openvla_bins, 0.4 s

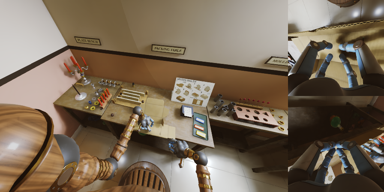R 245 432 865, -39 12 91, -39 -92 -4, 10, tips 0 -15 179, 15 0 179, 0 15 179, -15 0 179. L 47 319 984, 36 68 63, -87 49 -3, 37, tips 0 27 177, 29 0 179, 0 -29 179, -30 0 179. Base. Camera 1755, 0 -66 -75

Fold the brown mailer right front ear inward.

127 131 126 128 128 128 14 128 128 128 128 128 128 128 128 128 128 128 128 128 128 128 128 128 128 82 128 128 128 128 128 128 128 128 128 128 128 128 128 128 128
